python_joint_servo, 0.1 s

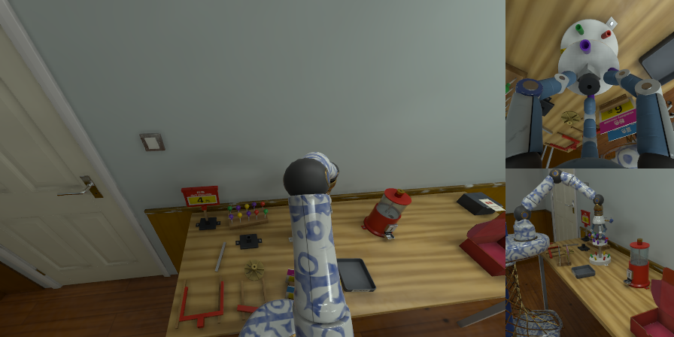R joints -3 43 -39 92 31 55 125, 524 -202 186, 0 -1 -100, -99 -15 0, 43, tips 0 -29 147, 26 15 146, -25 15 147. Torso joints 586. Base. Camera 27 141 846, 80 -9 -59, -12 -99 0
arm.servo_j([-0.053, 0.751, -0.673, 1.610, 0.535, 0.968, 2.190])
arm.gripper.move(0.043)
arm.move_thumb(0.000, -0.029, 0.147)
arm.move_index(0.026, 0.015, 0.146)
arm.move_middle(-0.025, 0.015, 0.147)
torso.move(0.586)
base.move(0.000, 0.000, 0.000)

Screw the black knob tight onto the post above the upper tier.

arm.servo_j([0.022, 0.720, -0.563, 1.606, 0.446, 0.940, 1.778])
arm.move_middle(-0.026, 0.015, 0.147)
